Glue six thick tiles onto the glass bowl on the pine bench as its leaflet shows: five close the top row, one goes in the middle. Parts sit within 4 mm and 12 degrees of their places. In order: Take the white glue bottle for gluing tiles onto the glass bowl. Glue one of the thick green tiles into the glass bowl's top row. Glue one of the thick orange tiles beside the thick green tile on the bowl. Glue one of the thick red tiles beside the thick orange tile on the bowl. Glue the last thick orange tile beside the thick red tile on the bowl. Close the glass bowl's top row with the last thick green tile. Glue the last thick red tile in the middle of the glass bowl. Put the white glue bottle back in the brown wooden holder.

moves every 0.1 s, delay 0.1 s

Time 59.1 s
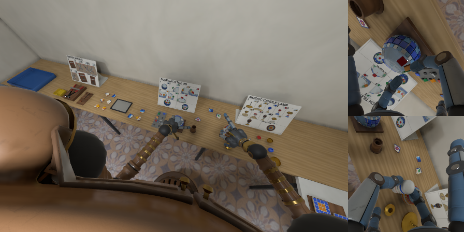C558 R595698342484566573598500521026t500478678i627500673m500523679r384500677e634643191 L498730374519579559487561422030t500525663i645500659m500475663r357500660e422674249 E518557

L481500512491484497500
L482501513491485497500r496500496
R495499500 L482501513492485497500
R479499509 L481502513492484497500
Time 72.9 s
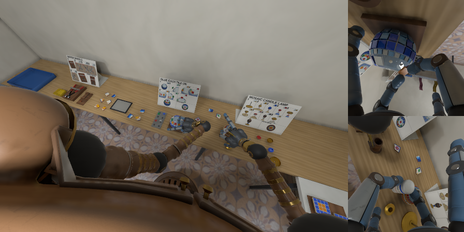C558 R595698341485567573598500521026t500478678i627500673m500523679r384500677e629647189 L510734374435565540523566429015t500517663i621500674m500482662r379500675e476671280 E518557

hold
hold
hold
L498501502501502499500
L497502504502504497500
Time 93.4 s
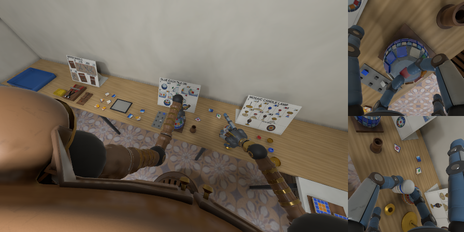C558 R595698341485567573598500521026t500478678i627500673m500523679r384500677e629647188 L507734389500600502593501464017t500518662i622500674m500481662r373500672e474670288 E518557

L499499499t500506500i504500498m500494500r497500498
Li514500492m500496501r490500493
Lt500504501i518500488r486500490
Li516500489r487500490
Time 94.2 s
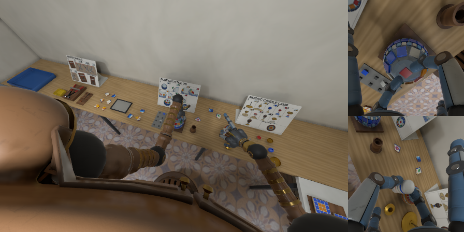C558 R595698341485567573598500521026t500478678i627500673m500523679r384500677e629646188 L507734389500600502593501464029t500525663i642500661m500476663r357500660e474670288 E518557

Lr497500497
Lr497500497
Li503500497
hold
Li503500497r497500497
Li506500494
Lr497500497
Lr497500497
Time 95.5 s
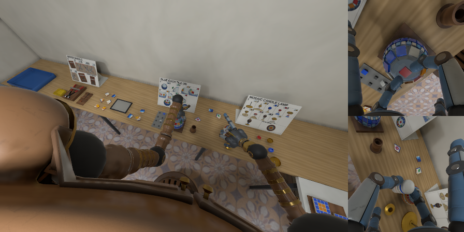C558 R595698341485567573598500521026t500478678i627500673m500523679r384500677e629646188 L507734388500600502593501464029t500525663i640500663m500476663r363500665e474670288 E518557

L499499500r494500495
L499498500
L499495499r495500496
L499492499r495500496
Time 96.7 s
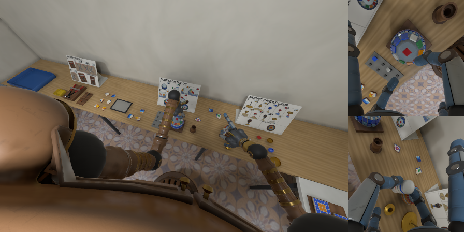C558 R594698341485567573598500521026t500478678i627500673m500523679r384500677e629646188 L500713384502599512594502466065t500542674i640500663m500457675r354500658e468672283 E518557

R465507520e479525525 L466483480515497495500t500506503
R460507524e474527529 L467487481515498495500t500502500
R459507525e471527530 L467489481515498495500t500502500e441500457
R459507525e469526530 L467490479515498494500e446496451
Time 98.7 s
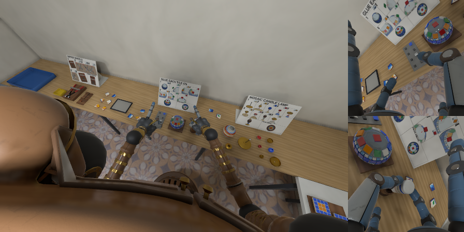C558 R547715372485567573598500520026t500478678i627500673m499523679r384500677e589674222 L459694361517564575597500478080t500550679i640500663m500450679r354500657e409658212 E518557

hold
hold
hold
R500511499
R500524498
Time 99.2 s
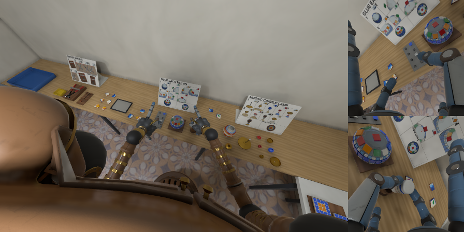C558 R547715372485567573598500520026t500478678i627500673m499523679r384500677e589674222 L459694361517564575597500478080t500550679i640500663m500450679r354500657e409658212 E518557

R500530498e501500500
R499531498e501500501
R500524498
R500515498t500507496i502500499m501489495
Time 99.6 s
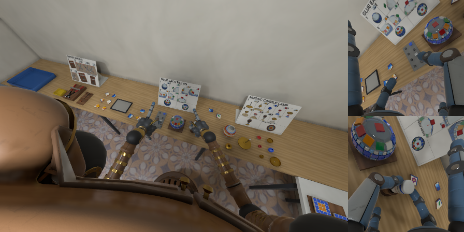C558 R547726372485567573598500520026t500478678i627500673m499523679r384500677e589674222 L459694361517564575597500478080t500550679i640500663m500450679r354500657e409658212 E518557

R500507498t500503499i501500500m500496499
Rt500499500m500501500
Rt500499500
Rt500498499m499502499
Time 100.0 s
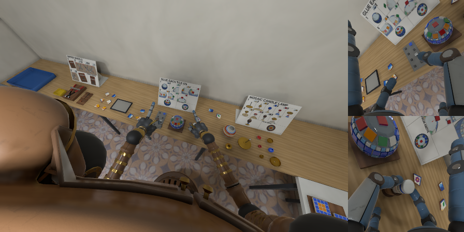C558 R547732372485566573598500520027t500477679i628500672m500524679r384500677e589674222 L459694361517564575597500478080t500550679i640500663m500450679r354500657e409658212 E518557

Rt500498499m499502499
Rt500494500i504500498m500506500r494500497
Rt500489500i511500492m501511500r484500491
Rt500487501i510500493m501513501r483500491
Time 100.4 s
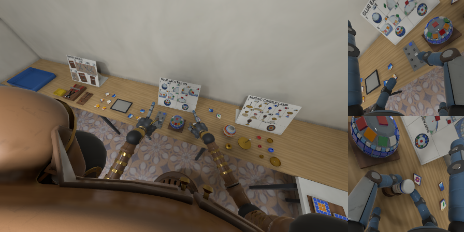C558 R547732372485567573598500520034t500473678i627500672m499527678r384500676e588674222 L459694361517564575597500478080t500550679i640500663m500450679r354500657e409658212 E518557

Ri511500492r484500490
Ri510500492m500505500r487500491
Rr488500491
R501498498i505500495r491500493
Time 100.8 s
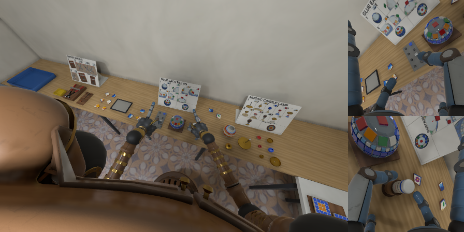C558 R547732372485567573598500520059t500461679i642500662m500539679r362500664e589674222 L459694361517564575597500478080t500550679i640500663m500450679r354500657e409658212 E518557

R503491490i503500497
R505483481500501500500i503500497
R509475473e527491479
R512470467501501501500r499500499e532487474
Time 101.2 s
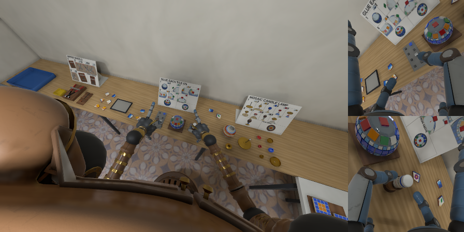C558 R548727366486567573598500519059t500460679i642500661m500540679r355500658e593673218 L459694361517564575597500478080t500550679i640500663m500450679r354500657e409658211 E518557

R516468464501502500500i505500496e532485471
R518468465501502500500e530484470
R519469466501501501500i502500498e528482469
R520471467501501500500e525481469
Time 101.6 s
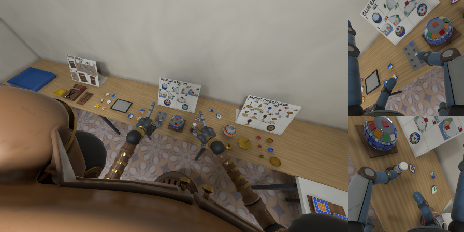C558 R555713352487565575599500517059t500460679i646500657m500540679r354500658e606666206 L459694361517564575597500478080t500550679i640500663m500450679r354500657e408658212 E518557

R517474470501501500500e521482472
R512479476501501500500e515485477
R507488486e508491488
hold
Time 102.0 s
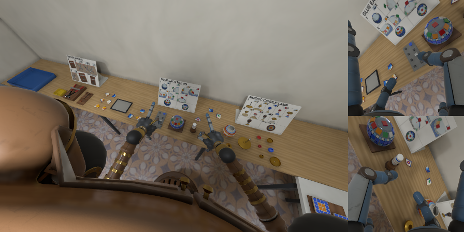C558 R562703340489564576599500515059t500460679i646500658m500540679r354500658e615659194 L459694361517564575597500478080t500550679i640500663m500450679r354500657e408658212 E518557

R500499500
hold
hold
hold
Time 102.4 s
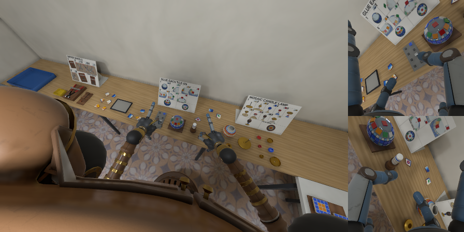C558 R562703340489564576599500515059t500460679i646500658m500540679r354500658e616658193 L459694361517564575597500478080t500550679i640500663m500450679r354500657e408658212 E518557

hold
hold
hold
hold
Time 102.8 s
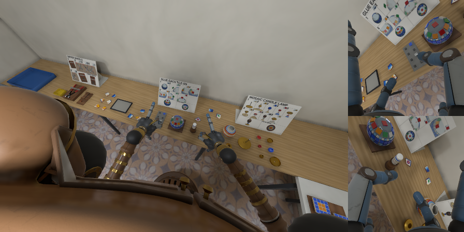C558 R562703340489564576599500515059t500460679i646500658m500540679r354500658e616658193 L459694361517564575597500478080t500550679i640500663m500450679r354500657e408658212 E518557

hold
hold
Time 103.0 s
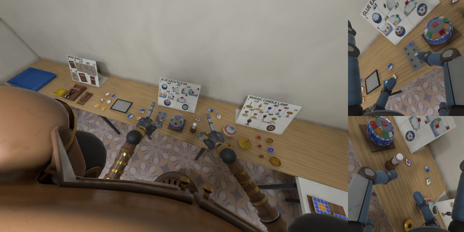C558 R562703340489564576599500515059t500460679i646500658m500540679r354500658e616658193 L459694361517564575597500478080t500550679i640500663m500450679r354500657e408658212 E518557

hold
hold
hold
hold
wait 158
done
